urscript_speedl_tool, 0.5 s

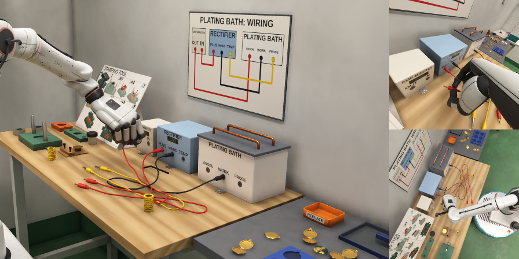R -213 459 1468, 13 95 27, 88 1 -47, 0, tips 25 52 155, 26 78 157, 9 64 89, -15 61 79, -31 60 72. Base. Camera 1323, 1 26 97, 100 -2 0

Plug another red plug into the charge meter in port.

speedl(in_tool([0.057, -0.023, 0.043, -0.23, 0.13, 0.62]), a=5)
rq_move(255)
set_thumb([0.000, 0.000, 0.000])
set_index([0.000, 0.000, 0.000])
set_middle([0.000, 0.000, 0.000])
set_ring([0.000, 0.000, 0.000])
set_little([0.000, 0.000, 0.000])
set_base([0.000, 0.000, 0.000])
